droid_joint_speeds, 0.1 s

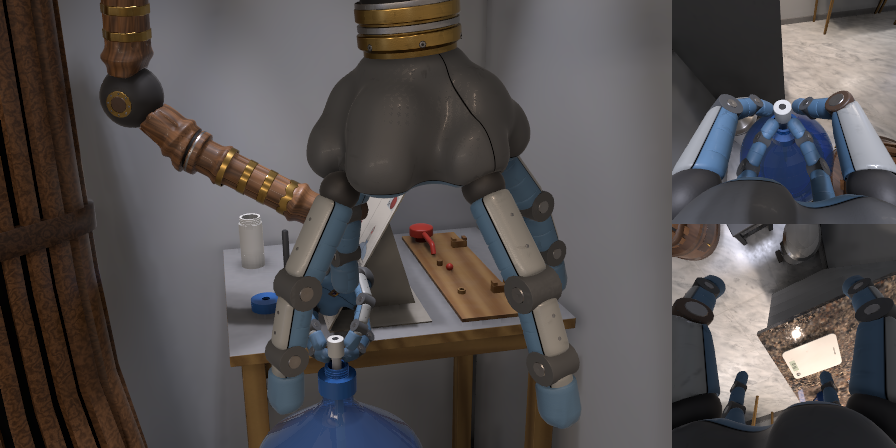R joints -29 63 60 50 -45 -92 5, 880 -113 385, 4 8 -100, 95 -31 1, 195, tips 0 -110 179, 109 0 179, 0 109 179, -109 0 179. L joints 4 -15 25 76 78 -72 20, 464 252 74, 59 -68 -42, -37 -70 61, 29, tips 0 29 177, 29 -5 176, 5 -20 176, -17 4 176. Torso joints 643. Base. Camera 1125 -481 605, -63 71 -32, 75 65 -3

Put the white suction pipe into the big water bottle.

[0.00, 0.00, 0.00, 0.00, 0.00, 0.00, 0.00, 0.00, 0.000, 0.000, 0.000, 0.000, 0.000, 0.000, 0.000, 0.000, 0.000, 0.000, 0.000, 0.000, 0.00, -0.02, 0.00, 0.07, -0.01, -0.01, 0.05, 0.76, 0.000, 0.000, 0.000, 0.000, 0.000, 0.000, -0.011, -0.010, 0.004, -0.013, -0.006, 0.004, 0.000, 0.000, 0.000, 0.00]
